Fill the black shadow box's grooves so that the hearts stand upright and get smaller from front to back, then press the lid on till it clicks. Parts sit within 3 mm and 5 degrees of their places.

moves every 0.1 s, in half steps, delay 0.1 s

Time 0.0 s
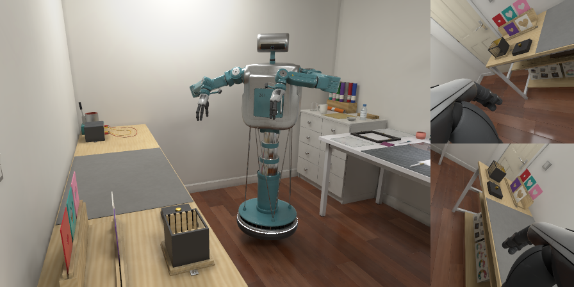C516 R483589715500600500465500406096t515488623i521606624m504606625e469559805 L580577661500600500535500594096t515512623i521394624m504394625e662539687

hold
R500496500 L500496500
R500486500e498478502 L500486500e496506503
R500474500e497460505 L500474500e495504507
R500462502e499450504 L500462502e494492509
R500454502e500450502 L500454502e494482509
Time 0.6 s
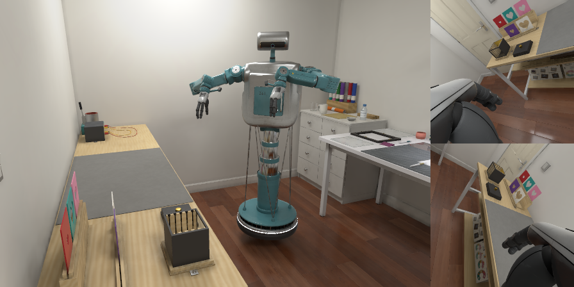C516 R483584715500600500465500406096t515488623i521606624m504606625e469552806 L580571661500600500535500594096t515512623i521394624m504394625e661538688

R500444500e500446500 L500446500e491476508
R500450500e500450500 L500452500e493476508
R500458500e500456502 L500458500e495474507
R500460500e502458502 L500460500e495474507
R500458500e502456502 L500458500e495472507
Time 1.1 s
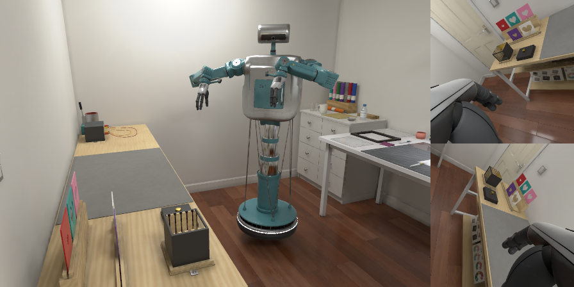C516 R483571715500600500465500406096t515488623i521606624m504606625e469539806 L580558661500600500535500594096t515512623i521394624m504394625e659531690

R500458500e502454502 L500458500e495470507
R500460498e500454502 L500460500e495470507
R500460498e500456502 L500460500e495470507
R500460500e500456502 L500460500e495470507
R500460500e500456502 L500458498e495470507
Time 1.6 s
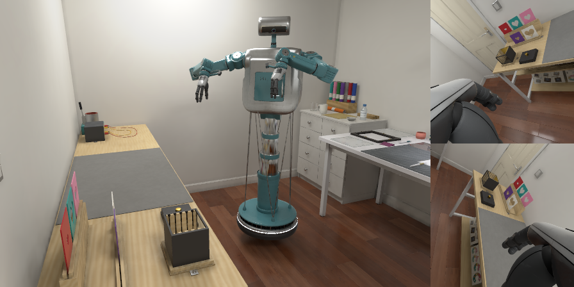C516 R483560715500600500465500406096t515488623i521606624m504606625e469527806 L580547661500600500535500594096t515512623i521394624m504394625e658523692

R500458500e500456502 L500460498e493472508
R500456500e500454502 L500458500e493472508
R500458500e500452502 L500458500e491474508
R500464500e500454502 L500464500e491478508
R500474500e500462502 L498474500e494486509
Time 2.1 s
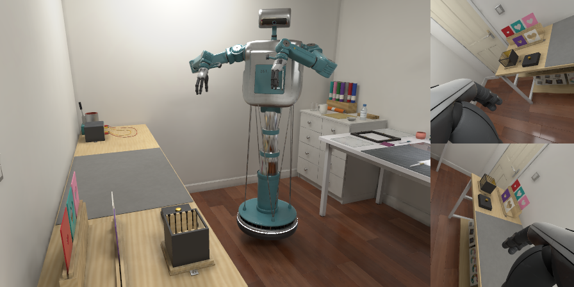C516 R483549715500600500465500406096t515488623i521606624m504606625e469514806 L580536661500600500535500594096t515512623i521394624m504394625e656516694

R500488500e500478502 Le491500508
Re500492500 L500498500
hold
hold
hold
R500498500
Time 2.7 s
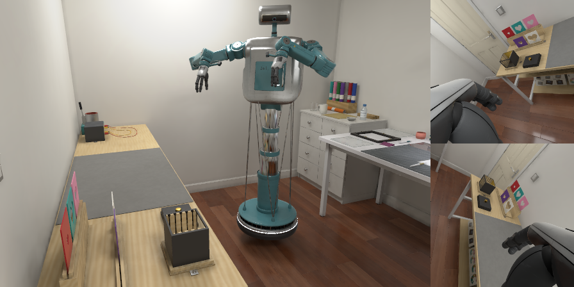C516 R483547715500600500465500406096t515488623i521606624m504606625e469511806 L580535661500600500535500594096t515512623i521394624m504394625e655516695

B502501500
B506502500
B511503499
B515503499
B519504499
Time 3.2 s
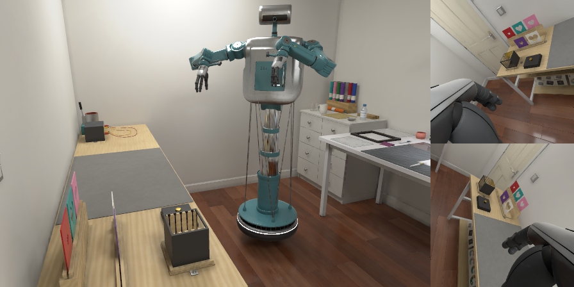C516 R483547711500600500465500406096t515488623i521606624m504606625e469511802 L579534657500600500535500594096t515512623i521394624m504394625e654516691

B523506499
B527507499
B531508499
B535509499
B538510499
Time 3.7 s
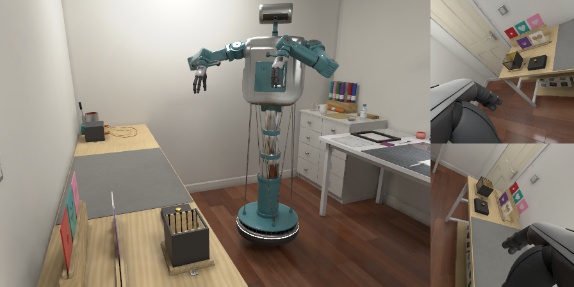C516 R481547695500600500465500406096t515488623i521606624m504606625e467511786 L577534641500600500535500594096t515512623i521394624m504394625e652516674

L500500498 B541510498
B545511498
B548512498
B551513498
B554514498
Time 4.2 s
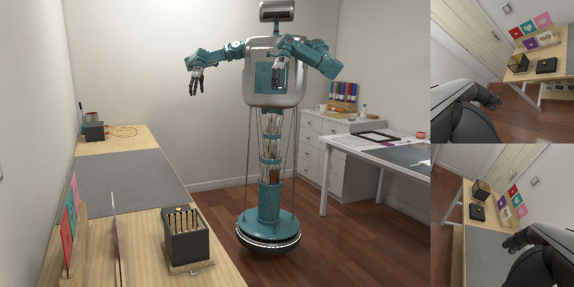C516 R477547669500600500464500407096t515488623i521606624m504606625e464511761 L573534614500600500536500593096t515512623i521394624m504394625e648516648

B557514498
B559515497
B561515497
B563516497
B565516498
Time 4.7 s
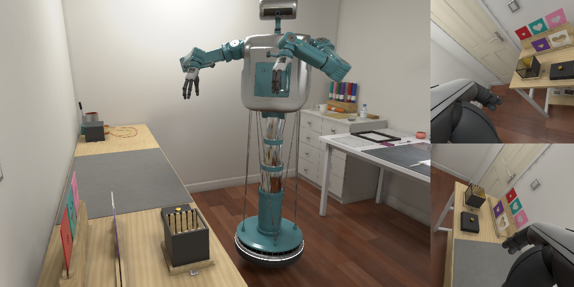C516 R472547640500600500463500407096t515488623i521606624m504606625e461511735 L568534584500600500537500593096t515512623i521394624m504394625e644516620

B567517497
B568517497
B569517497
B570518497
B571518497
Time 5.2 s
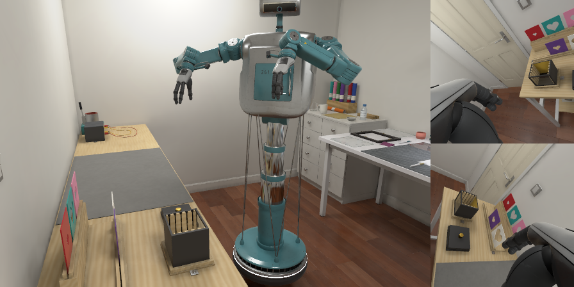C516 R466547602500600500462500407096t515488623i521606624m504606625e456511698 L561534545500600500538500593096t515512623i521394624m504394625e637516581

B571518497
B571518497
B571518497
B571518497
B570517497
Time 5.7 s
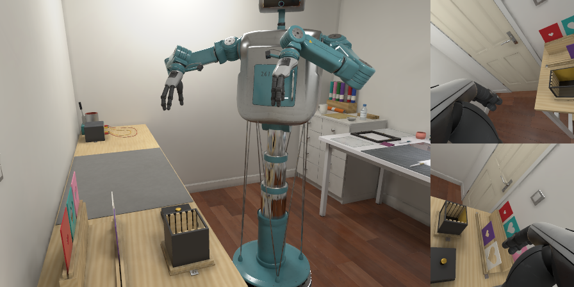C516 R459547563500600500461500408096t515488623i521606624m504606625e450511659 L553534505500600500539500592096t515512623i521394624m504394625e630516540

B569517498
B568517498
B567517497
B565517497
B563516497
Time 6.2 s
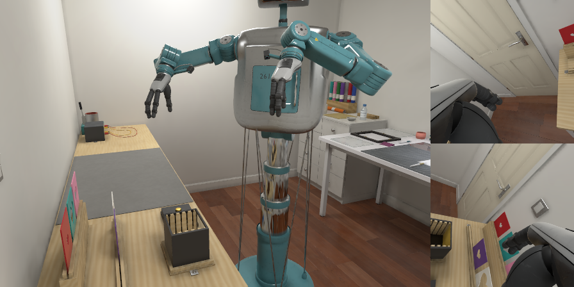C516 R451547521500600500460500408096t515488623i521606624m504606625e443511614 L545534462500600500540500592096t515512623i521394624m504394625e621516492

B561515497
B559515498
B557514498
B554513498
B551513498
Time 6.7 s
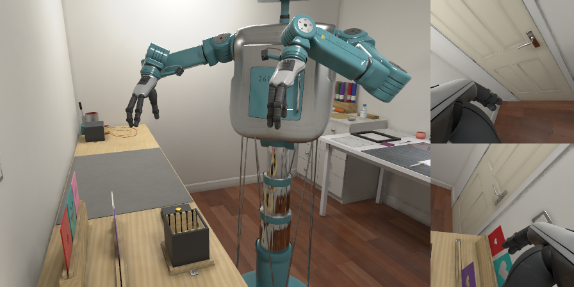C516 R445547489500600500459500409096t515488623i521606624m504606625e437511582 L538535429500600500541500591096t515512623i521394624m504394625e615516459

B548513498
B545511498
B542510498
B538510498
B534509498
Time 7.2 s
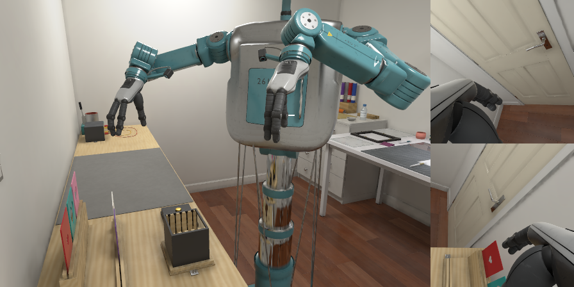C516 R439547465500600500458500409096t515488623i521606624m504606625e433511558 L532535404500600500542500591096t515512623i521394624m504394625e609516433

B531508499
B527507499
B523506499
B519504499
B515503500
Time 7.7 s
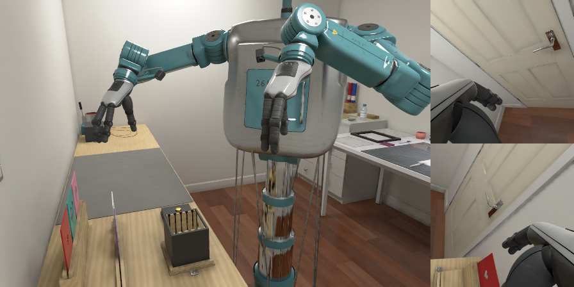C516 R437547451500600500458500409096t515488623i521606624m504606625e430511544 L529535390500600500542500591096t515512623i521394624m504394625e606516418

B511503500
B506502500
hold
hold
hold
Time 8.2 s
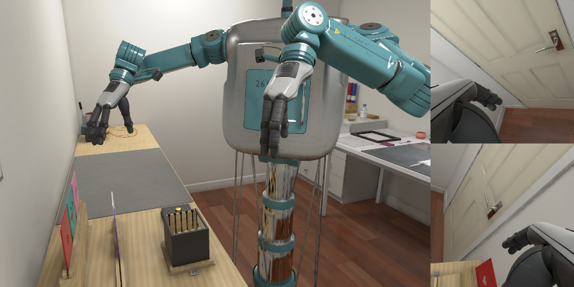C516 R436547448500600500458500409096t515488623i521606624m504606625e429511540 L529535387500600500542500591096t515512623i521394624m504394625e606516415

hold
hold
hold
hold
hold
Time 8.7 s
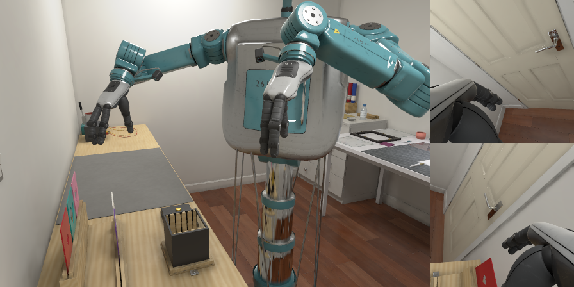C516 R436547448500600500458500409096t515488623i521606624m504606625e429511540 L528534387500600500542500591096t515512623i521394624m504394625e606516415

E492503
E470512
E438524
E405536
E382545
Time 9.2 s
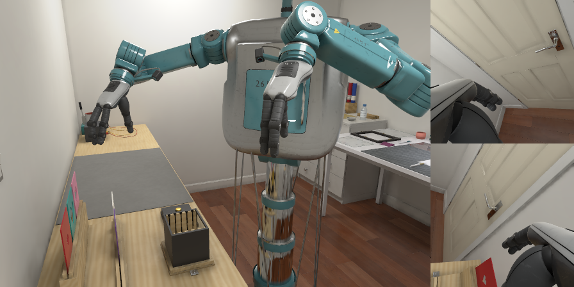C516 R436547448500600500458500409096t515488623i521606624m504606625e429511540 L528534387500600500542500591096t515512623i521394624m504394625e606516415

E372549
E378547
E399539
E433526
hold
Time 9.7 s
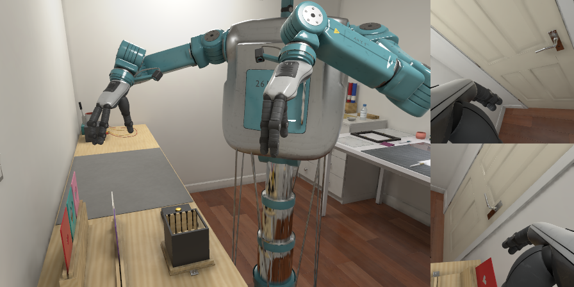C516 R436547448500600500458500409096t515488623i521606624m504606625e429511540 L528534387500600500542500591096t515512623i521394624m504394625e606516415

hold
hold
hold
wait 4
R505502498499498497500
R512506497499496493500
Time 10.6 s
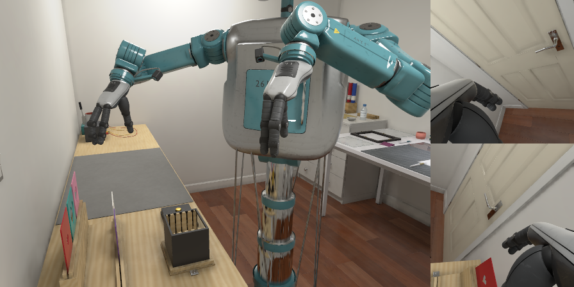C516 R437547448501600500458500409096t515488623i521606624m504606625e429512541 L528534387500600500542500591096t515512623i521394624m504394625e606516415

R519508495498496490500
R527510494496494485500
R536512492493492480500
R543514490491492476500e500496504
R550512489490492472500
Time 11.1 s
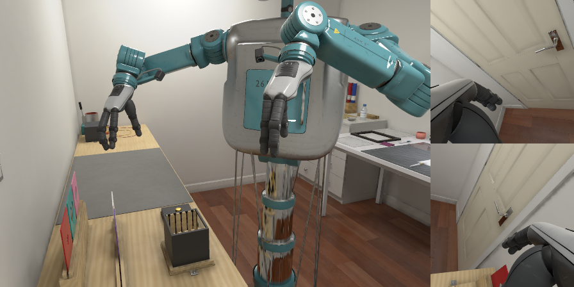C516 R445550446516599495464501407096t515488623i521606624m504606625e430512541 L528534387500600500542500591096t515512623i521394624m504394625e606516415

R555508489488492467500
R559506489486492461500e502504510
R561502489486494457500e501502513
R559494489483498453500e502502512
R558488488483502449500e502502512
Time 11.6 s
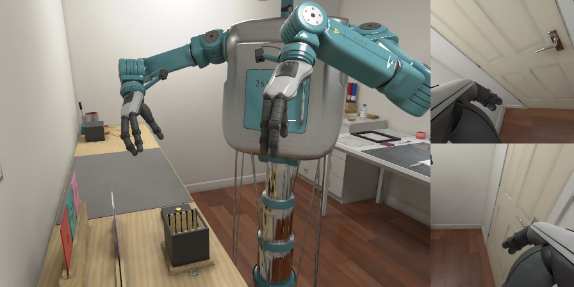C516 R463550442550585485470501405096t515488623i521606624m504606625e430513544 L528535387500600500542500591096t515512623i521394624m504394625e606516415

R553478484481508444500e502502512
R544468480480514439500e502506510
R532456472481522433500e504512511
R519444465480530424500e505514504
R507430459480536415500e507520499
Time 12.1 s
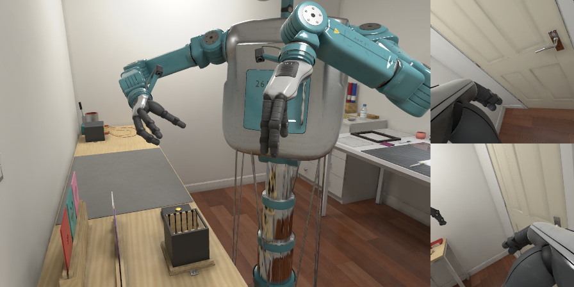C516 R474538434584539461456506410096t515488623i521606624m504606625e431515546 L528534387500600500542500591096t515512623i521394624m504394625e606516415

R489420454482540405500e508526491
R468418453483542393500e511532485
R446428459484544384500e514536482
R425446468486546381500e517540481
R405478479489550378500e517540481
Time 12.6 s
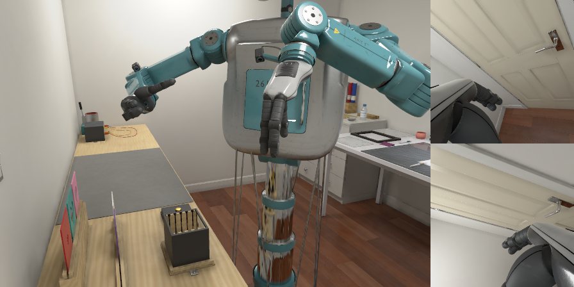C516 R462516422555453431448546428096t515488623i521606624m504606625e434524542 L528534387500600500542500591096t515512623i521394624m504394625e606516415

R395510492490552376500e519540482
R390544507490554376500e521540481
R393572521490558372500e524540480
R409590530484556371500e525538478
R429584533473552380500e521530476
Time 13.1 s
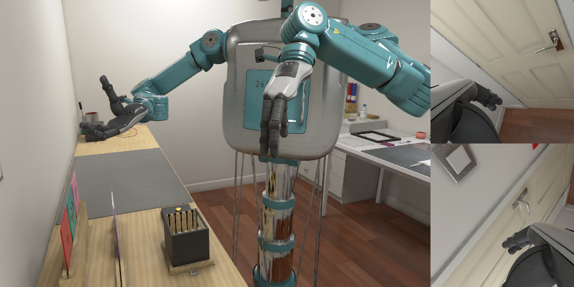C516 R430528425447443437493577436096t515488623i521606624m504606625e440534538 L528534387500600500542500591096t515512623i521394624m504394625e606516415

R446570529465546394500e517522477
R460558522460542406500e514518478
R468550519457542414500e514514478
R478548517454544419500e512512477
R487546516453544423500e511512479
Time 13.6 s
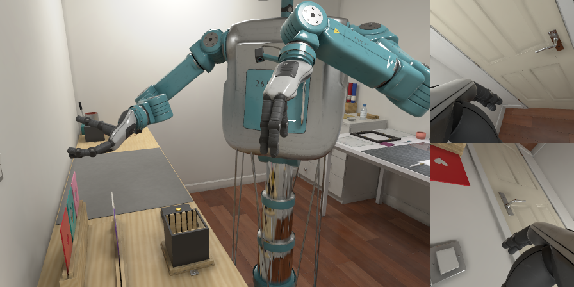C516 R417547434402499482516540410096t515488623i521606624m504606625e444539532 L528534387500600500542500591096t515512623i521394624m504394625e606516415

R494546513453544427500e511512481
R500544511454546430500e511510481
R507542509456548435500e511510481
R509538508456548440500e512508481
R513534506459548443500e512508483
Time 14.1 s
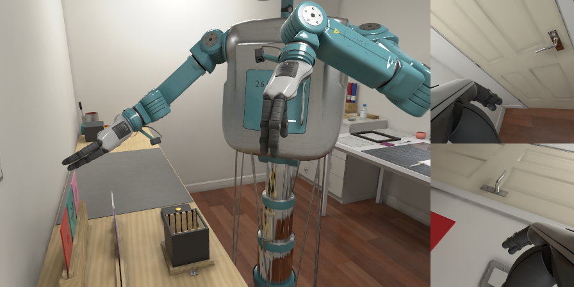C516 R418560438416553509489499401096t515488623i521606624m504606625e446541528 L528534387500600500542500591096t515512623i521394624m504394625e606516415

R515532504462548447500e512508483
R518528503464546452500e509508484
R519526502468546458500e508506486
R517522501471544461500e510506487
R517516501472542464500e510504487
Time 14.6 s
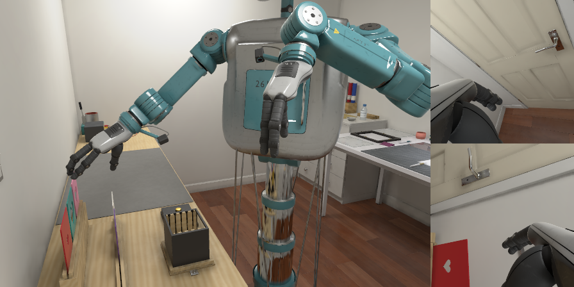C516 R425570439457589513440482422096t515488623i521606624m504606625e449543523 L528534387500600500542500591096t515512623i521394624m504394625e606516415

R515516500477540468500e509504489
R515514500479538473500e507504488
R513512499482534477500e507504490
R511510500485530478500e506504492
R511506500486526481500e505502493
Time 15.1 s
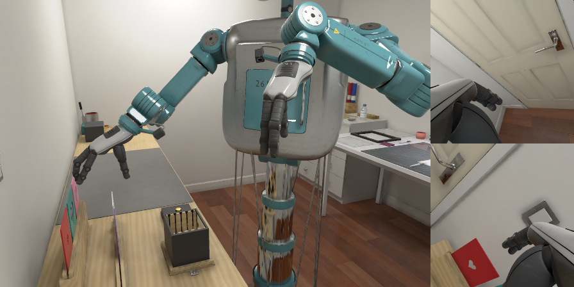C516 R430574438484599505414489451096t515488623i521606624m504606625e451545520 L528534387500600500542500591096t515512623i521394624m504394625e606516415

R511506500488522486500e504502495
R507506499491518490500e504502495
R504504500493514491500
R504502500496510494500
R504502502499506497500
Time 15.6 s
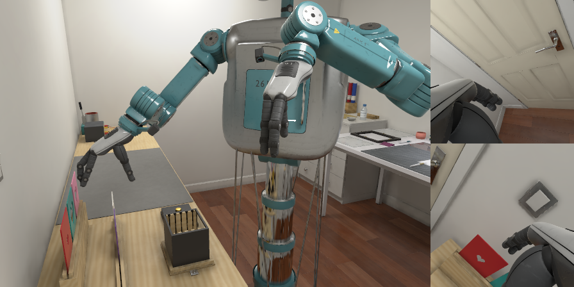C516 R432575438495600499406495466096t515488623i521606624m504606625e453545519 L528534387500600500542500591096t515512623i521394624m504394625e606516415

hold
hold
hold
R482504492t500505501i500495501m500494500
R462510486t500511501i500489501m500489500
R445516481498500499500i500488501m500488500
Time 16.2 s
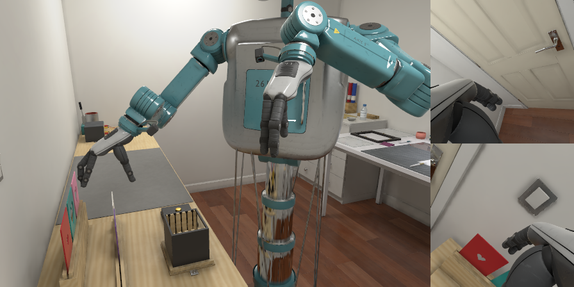C516 R430575437495600499406495467096t515490624i521603625m504603625e452545518 L529534387500600500542500591096t515512623i521394624m504394625e606516415

R432520475498500499500t500512500i500488500m500488500
R420524472t500512500i500489500m500488500e487476475
R419526472t500513500i500489500m500488500
R426534475t500514500i500489500m500488500
R438540478t500512500i500488500m500488500
